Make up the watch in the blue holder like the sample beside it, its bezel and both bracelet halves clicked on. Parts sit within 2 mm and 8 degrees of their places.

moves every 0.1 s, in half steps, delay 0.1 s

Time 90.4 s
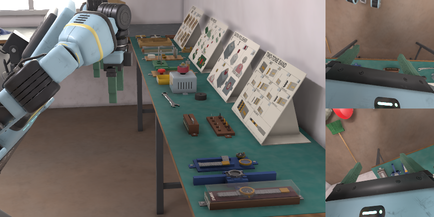C518 R466595576501600500507500600110e424573520 L444602666500600500507500600110e426584732

hold
B504500502
B513500505
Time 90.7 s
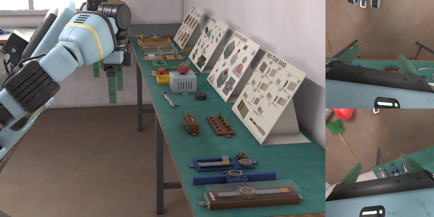C518 R466595576501600500507500600110e424573520 L444602666500600500507500600110e426584732

B525500511
B538501516
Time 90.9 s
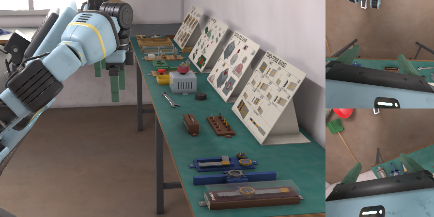C518 R469595577501600500506500600110e427573520 L446601667500600500506500600110e428584732

B549502521
B556502524
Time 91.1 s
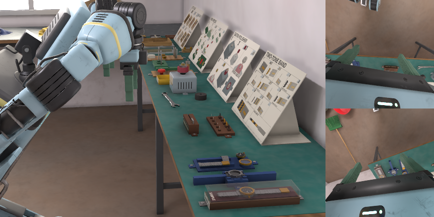C518 R480595580501600500504500600110e436573522 L454601669500600500504500600110e433584734

B561502526
B564502527
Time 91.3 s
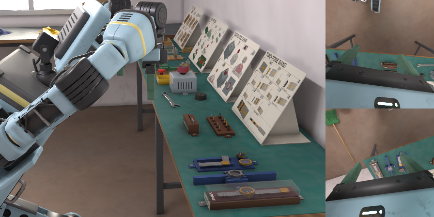C518 R494595584501600500500500600110e452573525 L465602673500600500500500600110e440584736

B563502527
B560502526
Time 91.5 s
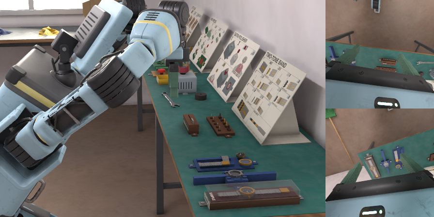C518 R509595590501600500496500600110e469573528 L476602677500600500496500600110e449584739

B554502523
B546501520
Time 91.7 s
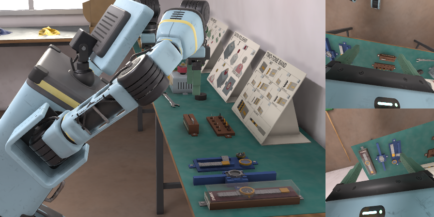C518 R524596596500600500492500600110e486573533 L487602681500600500492500600110e458584743

B535501515
B523500510
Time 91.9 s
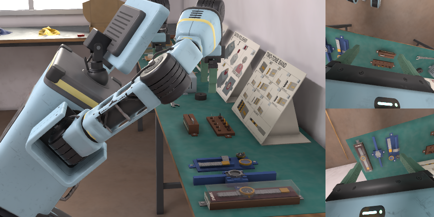C518 R534596600500600500489500599110e499573537 L495602685500600500489500599110e464584746

B511500505
hold
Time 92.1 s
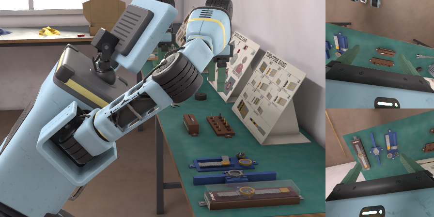C518 R538596602500600500488500599110e506573539 L498602687500600500488500599110e468584747

hold
hold
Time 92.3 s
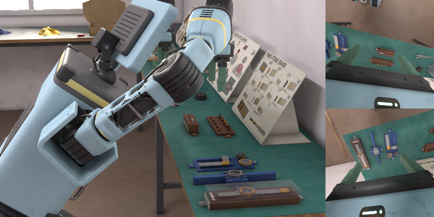C518 R538595602500600500488500599110e507573539 L498602687500600500488500599110e468584748

hold
hold
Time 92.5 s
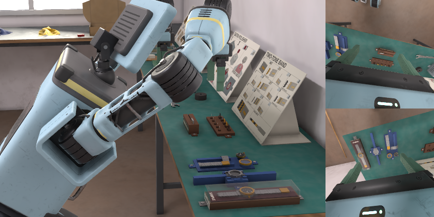C518 R537595602501600500488500599110e507573539 L497602687500600500488500599110e468584748

hold
hold
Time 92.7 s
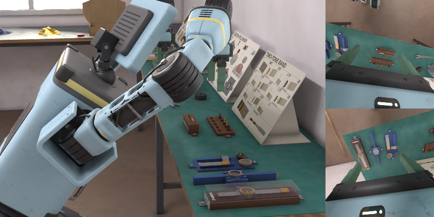C518 R538595602501600500488500599110e507573539 L498602687500600500488500599110e468584748

R508518508500496500460
R519538520500494500460
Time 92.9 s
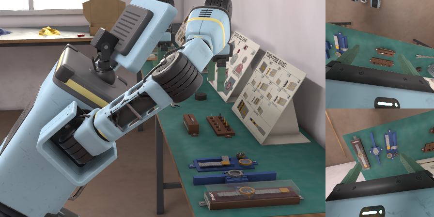C518 R538596602501600500488500599108e507573539 L498602687500600500488500599110e468584748

R530558533500490500460
R538572542500486500460
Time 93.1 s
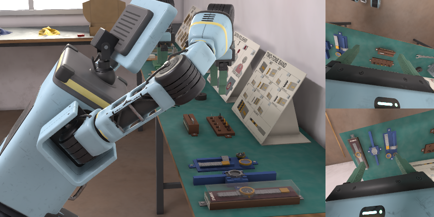C518 R541601605501600500485500599079e509575540 L498602687500600500488500599110e468584748

R542580545500484500467
R541582547500486500500e528534535
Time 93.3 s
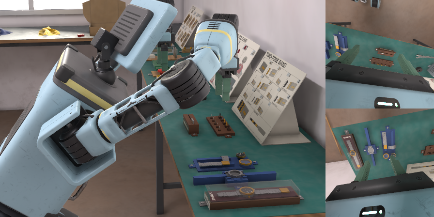C518 R545609610500600500479500598050e512578543 L498602687500600500488500599110e468584748

R541582547500486500500e525534538
R541582547500484500500e526538542
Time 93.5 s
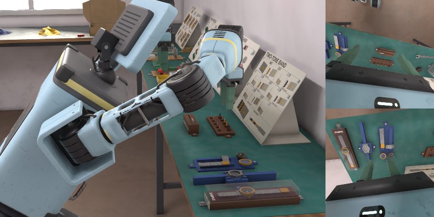C518 R550620616500600500472500596039e517584550 L498602687500600500488500599110e468584748

R543582545502484501500e526542542
R543582545502484499500
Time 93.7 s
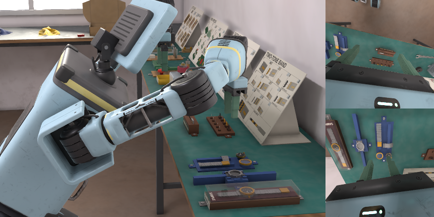C518 R554627620500600500468500595039e518586552 L498602687500600500488500599110e468584748

R542582545501486498500
R541584547500486500500
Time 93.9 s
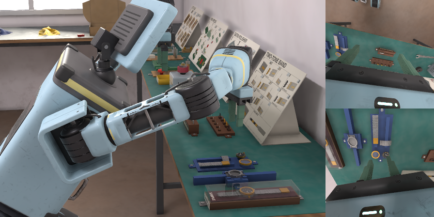C518 R559636625500600500462500593039e521591557 L498602687500600500488500599110e468584748

R536582541500486500500
R529576531501490498500
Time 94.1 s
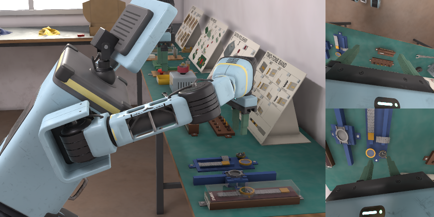C518 R563645630499600500458500591039e523597563 L498602687500600500488500599110e468584748

R518560517501494498500
R509542507
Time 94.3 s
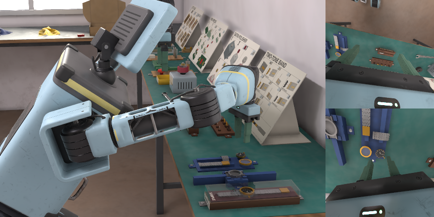C518 R566653633499600500455500589039e524602567 L498602687500600500488500599110e468584748

R501522502
hold
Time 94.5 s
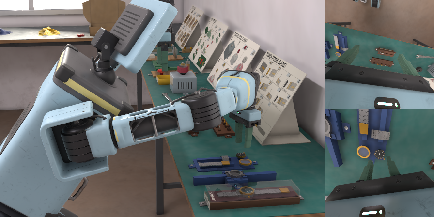C518 R566657633500600499454500589039e524604569 L498602687500600500488500599110e468584748

hold
hold
R500520500
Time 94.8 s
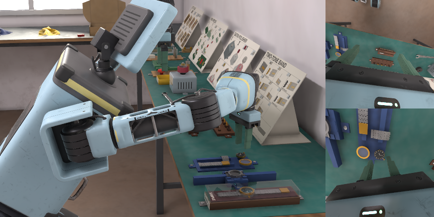C518 R566657633500600500454500589039e525605568 L498602687500600500488500599110e468584748

R500538500502500501500
R500542500
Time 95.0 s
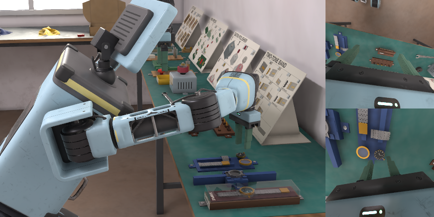C518 R566658633500600500454500589039e525605568 L498602687500600500488500599110e468584748

R502532501
R500518500
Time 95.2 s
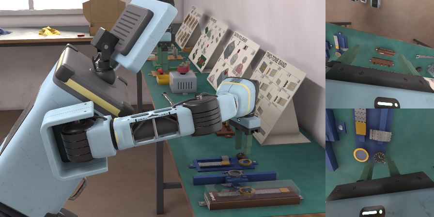C518 R566664633500600500454499589039e525609568 L498602687500600500488500599110e468584748

hold
hold
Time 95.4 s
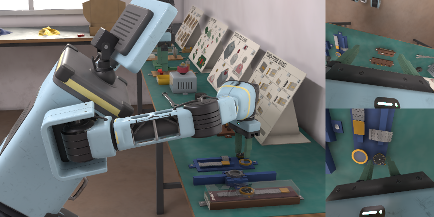C518 R566665633500600500454499589039e526609568 L498602687500600500488500599110e468584748

hold
hold
R500500500500500500462
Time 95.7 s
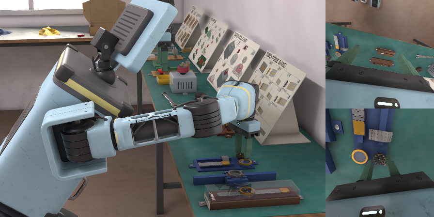C518 R566665633500600500454499589039e526609567 L498602687500600500488500599110e468584748

R500496500
R500480500
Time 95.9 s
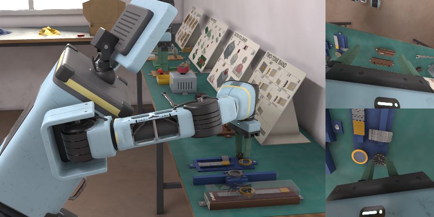C518 R566665633500600500454499589032e526609567 L498602687500600500488500599110e468584748

R501460498500504500500e496474501
R496456491500518500500e494468492
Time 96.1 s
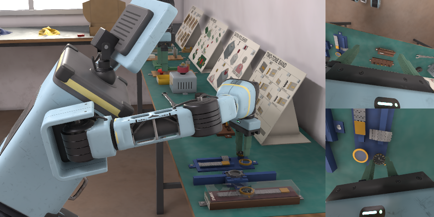C518 R566661633500600500455499589031e525607568 L498602687500600500488500599110e468584748

R493464479498534499500
R491480466498554499500
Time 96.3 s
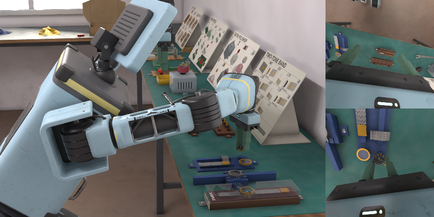C518 R566658632500600500462500593031e525605567 L498602687500600500488500599110e468584748

R487490457500572500500
R485498450500580500500
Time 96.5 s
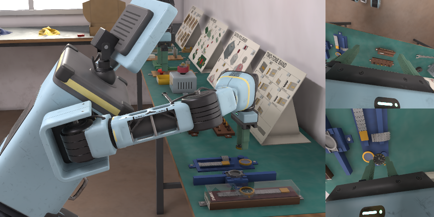C518 R565656628501600500484500599031e524602563 L498602687500600500488500599110e468584748

R483496448500584500500
R483498448499586502500e490480447
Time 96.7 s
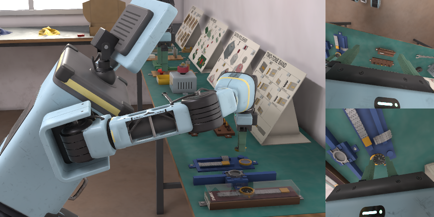C518 R563656622501600500514500599031e524601557 L498602687500600500488500599110e468584748

R483498450499586502500
R485496450500588500500
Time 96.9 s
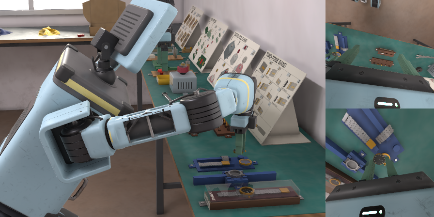C518 R561656617500600500545500589031e523599551 L498602687500600500488500599110e468584748

R485498448500586500500
R483498448499586502500
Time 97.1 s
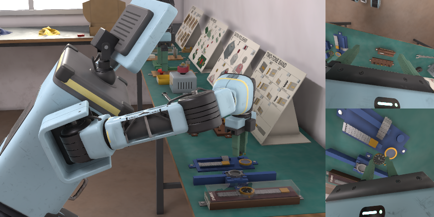C518 R560655611501600500571499570031e522597546 L498602687500600500488500599110e468584748

R483498450499586502500e481482455
R485496450500588500500e477478454
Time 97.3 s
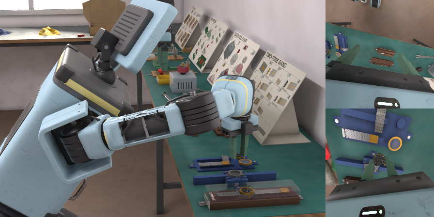C518 R558655606500600500590500544031e520596540 L498602687500600500488500599110e468584748

R485498450500586500500e479484457
R484498452499580502500e478486459
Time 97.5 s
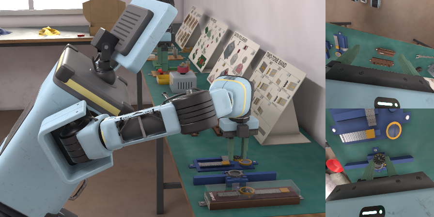C518 R556655600501600500599499513031e518594535 L498602687500600500488500599110e468584748

R485498456499572502500
R490498468498556499500
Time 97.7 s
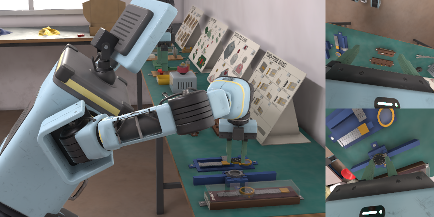C518 R554655595500600500599500484031e515592530 L498602687500600500488500599110e468584748

R493500479498536499500e493504481
R497500489500518500500
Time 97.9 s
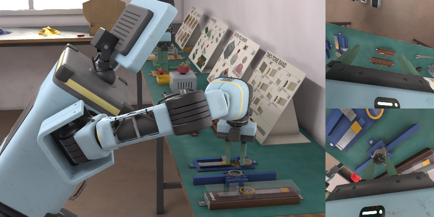C518 R553654592500600500594499466031e513592527 L498602687500600500488500599110e468584748

R499500496
hold
